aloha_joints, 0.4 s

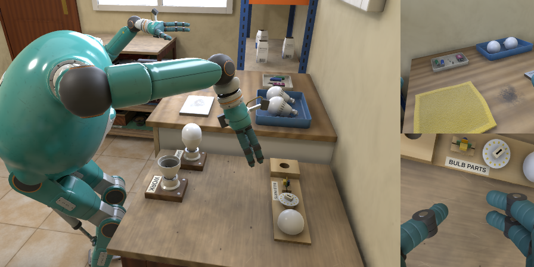R joints 79 110 -47 111 -93 73 -54, 510 -473 114, 35 -18 -92, -13 -98 15, 38, tips 0 -28 145, 12 27 147, -12 27 147. L joints 14 63 51 138 -80 46 -104, 442 275 285, 75 -66 -7, -66 -73 -15, 126, tips 0 75 145, 12 -74 147, -12 -74 147. Torso joints 356. Base. Camera 235 -1091 538, 19 86 -48, 98 -22 0
[0.238, 1.096, 0.882, 2.403, -1.392, 0.800, -1.815, 1.00, 0.000, 0.075, 0.145, 0.012, -0.074, 0.147, -0.012, -0.074, 0.147, 1.379, 1.926, -0.820, 1.943, -1.620, 1.281, -0.934, 0.30, 0.000, -0.028, 0.145, 0.012, 0.027, 0.147, -0.012, 0.027, 0.147, 0.356, 0.000, 0.000, 0.000]

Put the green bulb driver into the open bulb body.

[0.238, 1.095, 0.881, 2.403, -1.392, 0.799, -1.816, 1.00, 0.000, 0.075, 0.145, 0.012, -0.074, 0.147, -0.012, -0.074, 0.147, 1.530, 1.700, -0.906, 1.627, -1.623, 1.408, -1.980, 0.30, 0.000, -0.028, 0.145, 0.012, 0.027, 0.147, -0.012, 0.027, 0.147, 0.356, 0.000, 0.000, 0.000]
